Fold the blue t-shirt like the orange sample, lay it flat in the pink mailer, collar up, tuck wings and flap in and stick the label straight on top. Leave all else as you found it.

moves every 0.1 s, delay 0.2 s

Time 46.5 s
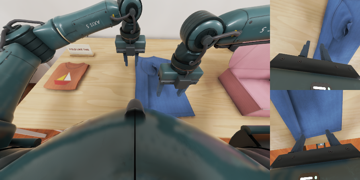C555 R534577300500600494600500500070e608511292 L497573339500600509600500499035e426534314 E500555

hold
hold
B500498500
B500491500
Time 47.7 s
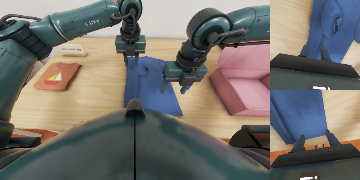C555 R537577302500600495600500500070e610512290 L497573339500600509600500499035e425533314 E500555

hold
hold
hold
L500500499
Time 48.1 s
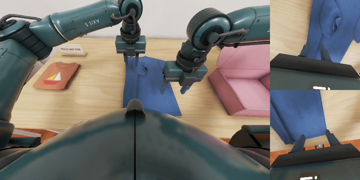C555 R537577302500600494600500500070e611512290 L497573339500600509600500499035e426533314 E500555

R503500503 L501500494
R506500507501500500496 L502500487499500500500
R509500512502500500500 L504500479498500500500e500498500
R511500516502500500496 L506500472497500500500e499489499
R514500521502500500500 L510500466496500500500e503489500
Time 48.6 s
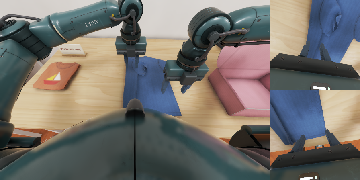C555 R538577303500600495600500499066e611512289 L498573336500600508600500499035e426533314 E500555

R517499525503500500495 L513501462495500500500
R517499528504500500500 L516501461495500500500
R516500529503500500496 L517502463495500500497
R516500530503500500500 L518502466495500500500
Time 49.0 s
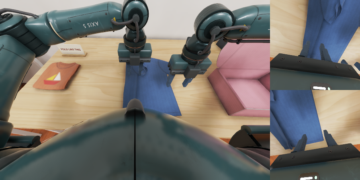C555 R544577312500600499600500499057e615515287 L501574321500600503600500499035e427530314 E500555

R516500529504500500495 L520502470495500500500
R515500530504500500500 L522502474496500499500
R514501532503500500496 L524503477496499499500
R514502535503500500500e496499504 L529505479497499500500
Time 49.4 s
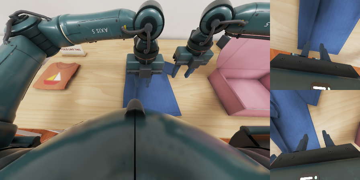C555 R552577325500600504600500500048e617517285 L509575306499600496600501499032e435531316 E500555

R514504537504500500496e495500506 L534506480497500500500
R513505537504500500500 L536507482497500500500
R512507536504500500496 L536509484497500500500
R510508533504500500500 L533510488
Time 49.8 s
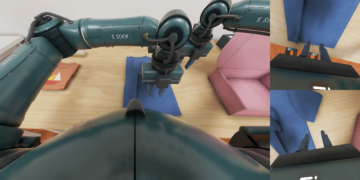C555 R558578340500600508600500500040e616518287 L522576296500600491600500500032e449532316 E500555

R509508529504500500500 L529511491498500499500
R508509524 L523512495
R507511519 L518513498
R505511514 L513513499
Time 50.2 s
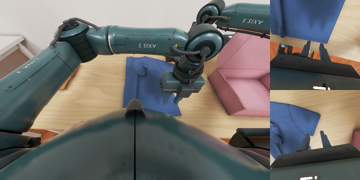C555 R563582355500599513600500500036e613520291 L536581291500599487600500500032e463534314 E500555

R504509510 L509512499
R502507507 L505509500
R501505504 L503506500
L502503500
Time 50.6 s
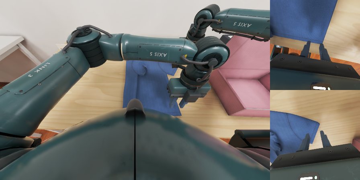C555 R565586362500599514600500500036e611523294 L543586290500599486600500500032e469537312 E500555

R500501500
hold
hold
R499503501500500500497 L501502499
R499506503 L503505498
